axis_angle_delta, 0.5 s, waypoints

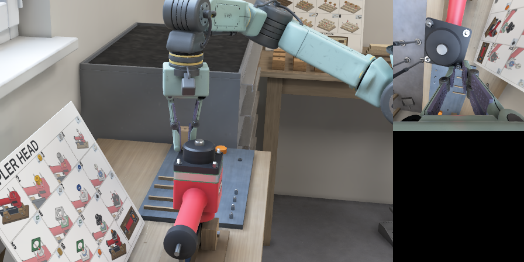R 729 105 201, 0 0 -100, 100 -3 0, 15. Base. Camera 843 1219 628, -11 -93 -34, -99 11 3

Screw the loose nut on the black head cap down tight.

position: 0.6 0.2 -0.1; rotation: 0.00 0.00 1.00 44.7; gripper: 1.5
base: 0.0 0.0 0.0
